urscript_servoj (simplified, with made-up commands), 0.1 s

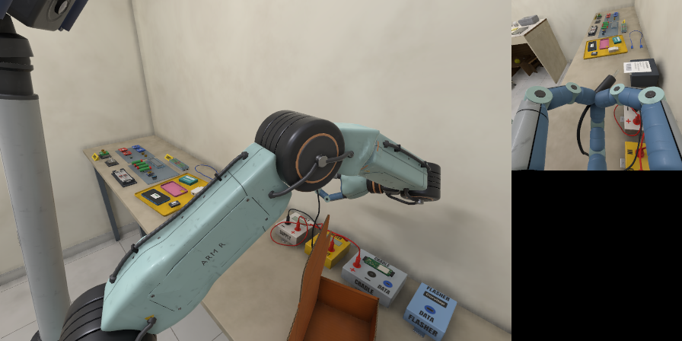R joints 17 37 72 64 108 5, 510 61 307, -20 94 -27, 77 -2 -64, 1, tips 0 -9 133, 5 3 130, -8 6 133. Torso joints 243. Base. Camera -26 -288 629, 61 67 -43, 74 -67 1
servoj([0.3003, 0.6384, 1.2536, 1.1134, 1.8802, 0.0904])
rq_move(253)
set_thumb([0.000, -0.009, 0.133])
set_index([0.005, 0.003, 0.130])
set_middle([-0.008, 0.006, 0.133])
set_torso([0.243])
set_base([0.000, 0.000, 0.0000])

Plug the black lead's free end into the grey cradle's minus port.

servoj([0.3347, 0.6551, 1.2183, 1.1702, 1.8561, 0.2578])
rq_move(255)
set_thumb([0.000, -0.004, 0.129])
set_index([0.002, 0.001, 0.128])
set_middle([-0.002, 0.001, 0.128])
